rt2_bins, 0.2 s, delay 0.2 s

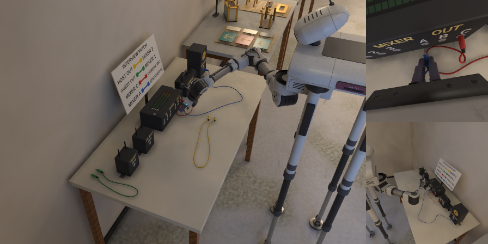R 793 9 53, 50 0 -87, 1 -100 1, 10. Base. Camera 138 1508 1361, 30 -70 -65, -92 -40 0

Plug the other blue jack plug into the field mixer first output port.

0 131 127 128 128 128 128 254 128 128 128
